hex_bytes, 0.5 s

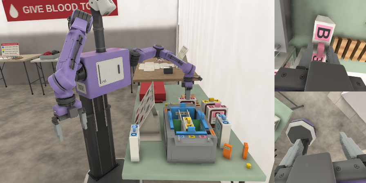R -279 401 636, 0 100 0, -69 0 -72, 94. L 344 545 1269, 0 100 1, 10 -1 99, 36. Base. Camera 724, -2 36 93, 100 5 0

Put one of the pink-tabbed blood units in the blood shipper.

8008008008008008000008017FE807800800800FFF800800800
